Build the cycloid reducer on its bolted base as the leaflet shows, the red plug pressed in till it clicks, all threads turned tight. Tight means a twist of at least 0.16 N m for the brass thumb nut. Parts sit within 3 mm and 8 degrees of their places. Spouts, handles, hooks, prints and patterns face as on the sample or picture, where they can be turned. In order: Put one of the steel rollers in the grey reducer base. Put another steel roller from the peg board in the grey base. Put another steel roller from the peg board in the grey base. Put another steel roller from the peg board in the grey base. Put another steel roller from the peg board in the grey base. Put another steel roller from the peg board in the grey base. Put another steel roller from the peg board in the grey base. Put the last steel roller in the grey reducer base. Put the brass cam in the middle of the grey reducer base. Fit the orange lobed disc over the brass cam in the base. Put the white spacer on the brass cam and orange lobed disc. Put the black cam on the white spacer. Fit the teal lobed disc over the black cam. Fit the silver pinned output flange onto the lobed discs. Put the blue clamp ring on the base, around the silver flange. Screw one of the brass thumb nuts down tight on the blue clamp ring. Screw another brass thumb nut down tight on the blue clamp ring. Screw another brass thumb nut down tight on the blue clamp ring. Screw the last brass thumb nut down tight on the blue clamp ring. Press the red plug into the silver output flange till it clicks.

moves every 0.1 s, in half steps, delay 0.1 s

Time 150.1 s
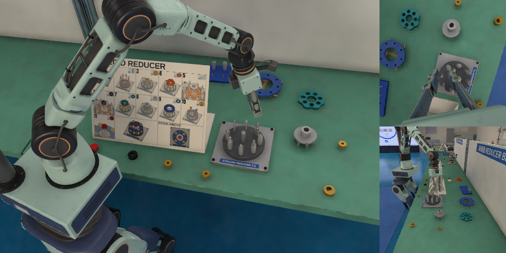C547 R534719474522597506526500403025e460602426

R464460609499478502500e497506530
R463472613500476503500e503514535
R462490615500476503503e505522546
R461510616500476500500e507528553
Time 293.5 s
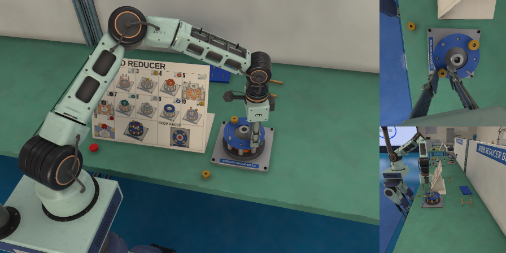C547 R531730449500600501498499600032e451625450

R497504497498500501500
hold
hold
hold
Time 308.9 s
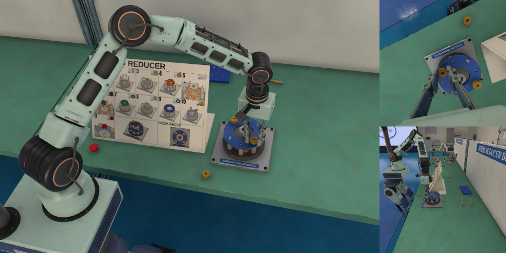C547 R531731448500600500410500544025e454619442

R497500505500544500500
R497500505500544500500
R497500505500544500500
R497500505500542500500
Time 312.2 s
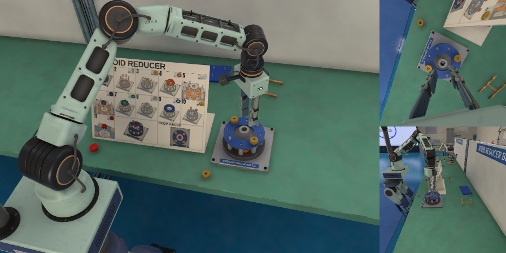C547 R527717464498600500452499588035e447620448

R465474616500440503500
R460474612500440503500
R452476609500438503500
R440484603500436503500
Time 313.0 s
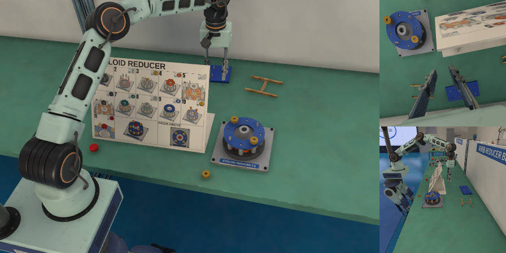C547 R502711508498600495401499511038e438625456

R390526551503434500500e429480511
R392528544503436500500
R388530543501438502500
R391530540501440502500
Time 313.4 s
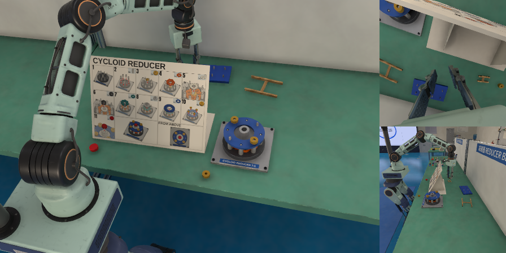C547 R478716518500600496407499463038e423621459

R386534541501438502500
R388532540503440500500
R386532541503438500500
R388532540501438502500
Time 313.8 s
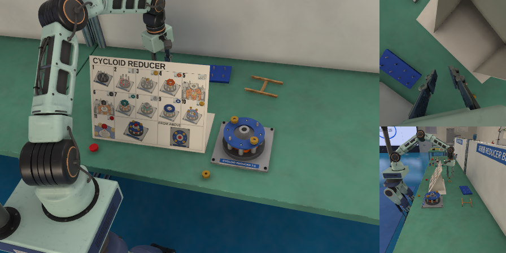C547 R453723527502600498434500425038e412619459

R388534540501438502500
R389534538501440502500
R385534539501438502500
R389534538501438502500
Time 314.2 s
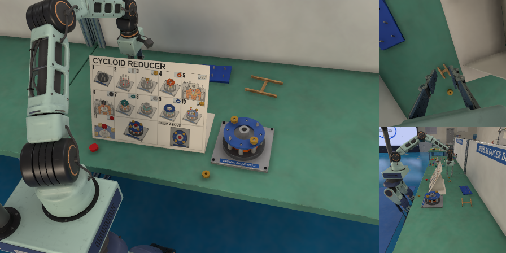C547 R429731535502600499475500403038e403621461

R389532538500440503500
R398532534500444503500
R410530532501450502500
R436530523501466502500
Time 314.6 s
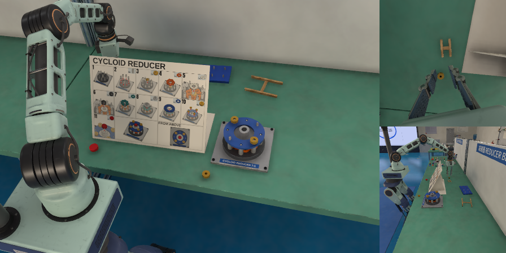C547 R406738543501600499519499402038e396628465

R469530510501484502500
R493522503
hold
R500500500
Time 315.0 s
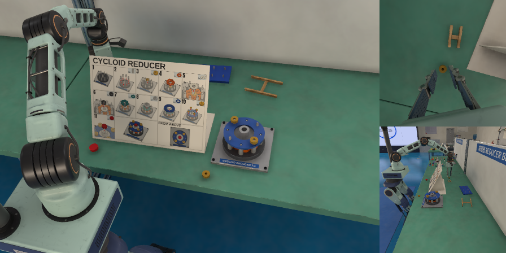C547 R399743545500600500530500405038e393634467

hold
hold
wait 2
R500514500
R500528500
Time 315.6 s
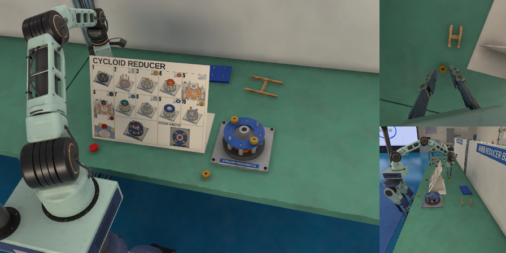C547 R399743545500600500530500405038e394633467

R500534500
R500526500500500500495
R500516497
R500508500500500500480
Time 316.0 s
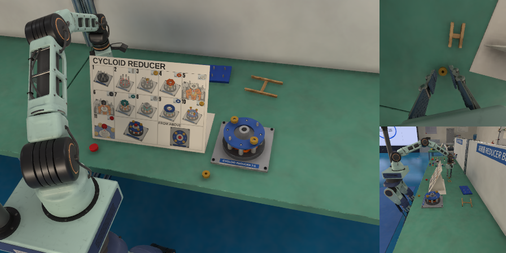C547 R399749545500600500530500405036e394637468

hold
R500500500
hold
hold
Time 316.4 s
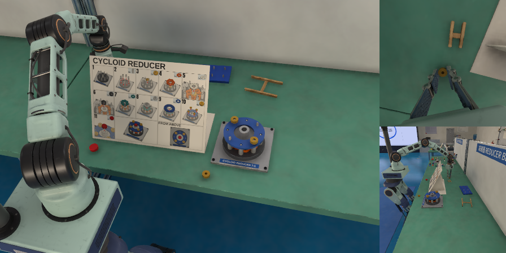C547 R399750545500600500530500405025e394637468

hold
R500496500
R500474500
R504448499500496500500
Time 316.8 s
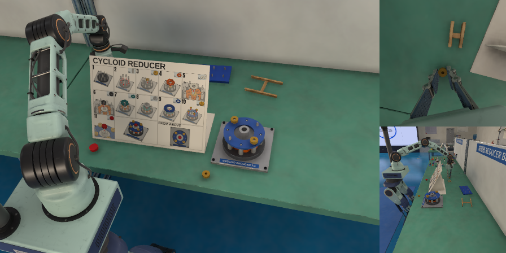C547 R399749545500600500530500405024e394637468

R526432494500486500500
R554434487498474501500
R586444482500460503500
R609454476500448503500
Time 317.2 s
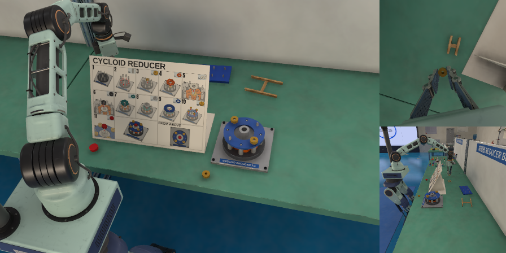C547 R407735543500600500543500410024e397629465

R619460472498442501500
R619462472498440501500
R614464472498440501500
R615466471500440500500
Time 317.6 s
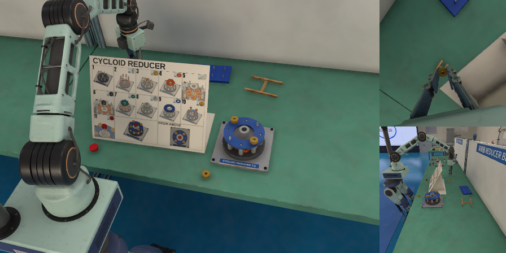C547 R432727538498600500577501436024e413621461

R617468467500440500500
R619468462500438500500
R616472459500438500500
R614474456500438500500
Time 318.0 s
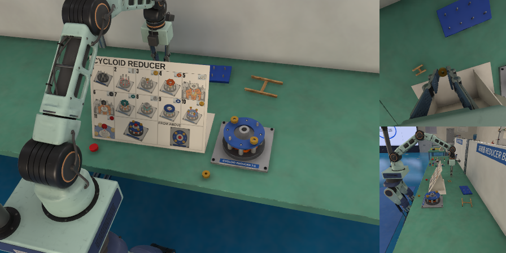C547 R458720530498600499597502476024e428618455

R613476452500438500500
R615478451500438500500
R612482450498438501500
R615482448498434501500
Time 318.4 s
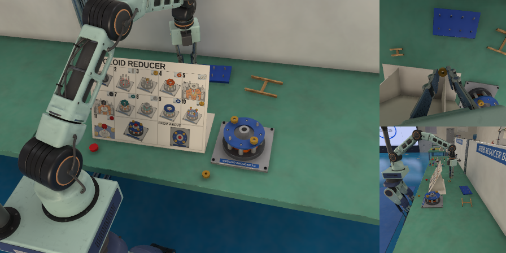C547 R482715520498600498597502522024e442617449

R612484445501434502500
R606488440501434502500
R599496432500432500500
R595504423500432500500
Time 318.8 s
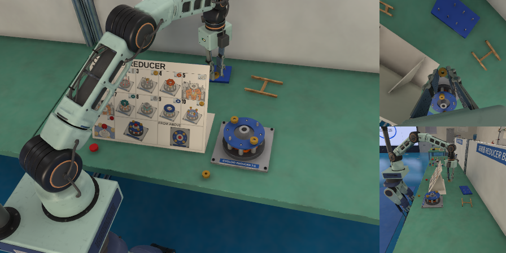C547 R507712508498600498575503566024e456621442

R586514412502432499500
R575522403502430499500e534484444
R566526397503430497500e532480441
R560530400502434499500
